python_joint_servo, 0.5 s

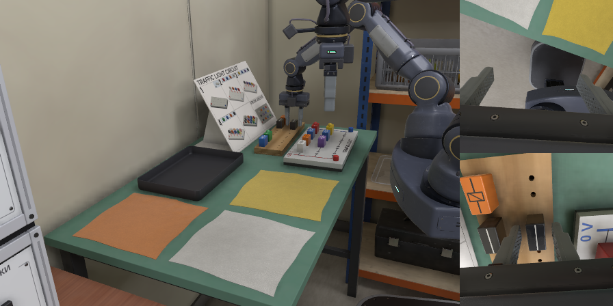R joints 26 40 -8 77 -15 53 77, 485 -485 47, 0 0 -100, -98 19 0, 40. L joints -30 2 -14 97 -19 86 19, 369 210 323, 0 0 -100, 0 -100 0, 110. Torso joints 495. Base. Camera 390 1112 550, 21 -91 -37, -98 -20 -4
right.servo_j([0.462, 0.696, -0.137, 1.343, -0.256, 0.929, 1.341])
right.gripper.move(0.040)
left.servo_j([-0.529, 0.042, -0.239, 1.699, -0.326, 1.509, 0.327])
left.gripper.move(0.110)
torso.move(0.495)
base.move(0.000, 0.000, 0.000)

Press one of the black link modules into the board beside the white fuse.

right.servo_j([0.462, 0.697, -0.137, 1.342, -0.256, 0.931, 1.341])
right.gripper.move(0.000)
